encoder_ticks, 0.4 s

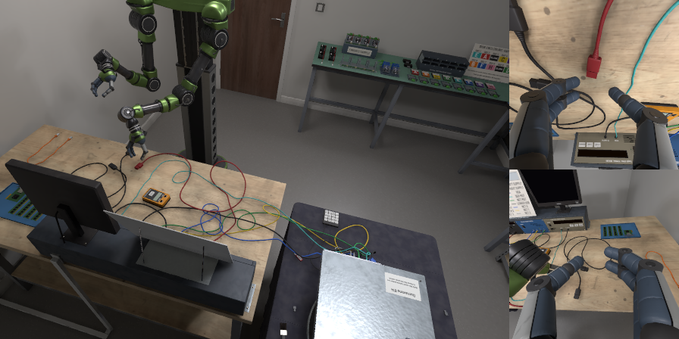R joints 28 -2 141 68 -96 67, 523 -261 1217, 90 10 -43, 10 -99 0, 30, tips 0 -24 146, 12 23 146, -12 23 147. L joints -32 32 64 -44 -100 -63, 643 -24 947, 30 -2 -95, 9 100 0, 42, tips 0 30 145, 12 -29 147, -12 -29 147. Torso joints 715. Base. Camera 1650 853 2107, -69 -14 -70, -28 96 8
2365,2023,3651,2818,960,2806,30,0,-24,146,12,23,146,-12,23,147,1679,2414,2781,1551,910,1335,42,0,30,145,12,-29,147,-12,-29,147,715,0,0,2048

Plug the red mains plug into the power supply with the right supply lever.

2365,2023,3650,2819,960,2806,30,0,-24,146,12,23,146,-12,23,147,1678,2416,2764,1554,921,1353,42,0,30,145,12,-28,146,-12,-28,147,715,0,0,2048
